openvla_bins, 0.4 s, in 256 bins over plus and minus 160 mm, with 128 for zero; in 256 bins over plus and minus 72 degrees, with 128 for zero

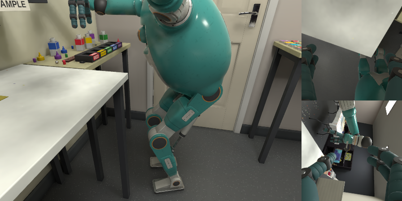R -370 -502 734, 65 39 -65, 20 -91 -35, 59, tips 0 -39 145, 12 37 146, -12 37 146. L -210 -252 569, -1 89 46, -10 -46 88, 126, tips 0 75 145, 12 -74 147, -12 -74 147. Base. Camera 1056, 1 -89 -46

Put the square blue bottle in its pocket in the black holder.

81 183 153 170 144 154 121 128 128 128 128 128 128 128 128 128 128 128 128 128 128 128 255 128 128 128 128 128 128 128 128 128 128 128 128
